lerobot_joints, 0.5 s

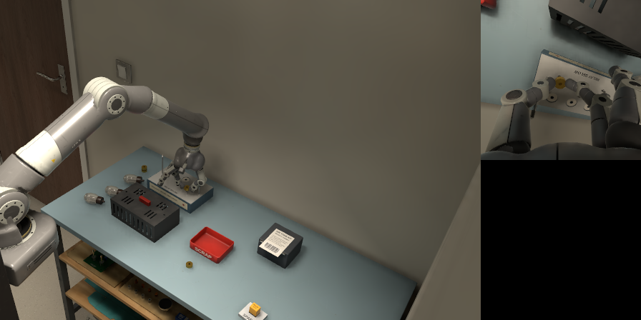R joints 20 56 -4 72 -9 64 -138, 686 -236 95, -1 7 -100, -7 100 7, 17, tips 0 -22 175, 30 95 176, 0 18 178, -30 95 176. Torso joints 873. Base. Camera -629 -861 1272, 77 25 -58, 37 -93 9
{"j1.pos": 19.6, "j2.pos": 56.2, "j3.pos": -4.1, "j4.pos": 71.8, "j5.pos": -8.7, "j6.pos": 63.6, "j7.pos": -138.1, "grip.pos": 11, "thumb_x.pos": 0.0, "thumb_y.pos": -22.2, "thumb_z.pos": 175.4, "index_x.pos": 30.3, "index_y.pos": 95.2, "index_z.pos": 176.1, "middle_x.pos": 0.0, "middle_y.pos": 17.9, "middle_z.pos": 177.6, "ring_x.pos": -30.3, "ring_y.pos": 94.9, "ring_z.pos": 175.6, "t1.pos": 873.2, "forward.pos": 0.0, "left.pos": 0.0, "turn_left.pos": 0.0}

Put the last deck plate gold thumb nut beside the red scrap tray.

{"j1.pos": 25.9, "j2.pos": 45.0, "j3.pos": -5.2, "j4.pos": 87.4, "j5.pos": -5.8, "j6.pos": 58.3, "j7.pos": -136.7, "grip.pos": 1, "thumb_x.pos": 0.0, "thumb_y.pos": -11.2, "thumb_z.pos": 171.3, "index_x.pos": 30.3, "index_y.pos": 95.0, "index_z.pos": 176.1, "middle_x.pos": 0.0, "middle_y.pos": 1.5, "middle_z.pos": 171.1, "ring_x.pos": -30.3, "ring_y.pos": 94.5, "ring_z.pos": 175.8, "t1.pos": 873.2, "forward.pos": 0.0, "left.pos": 0.0, "turn_left.pos": 0.0}
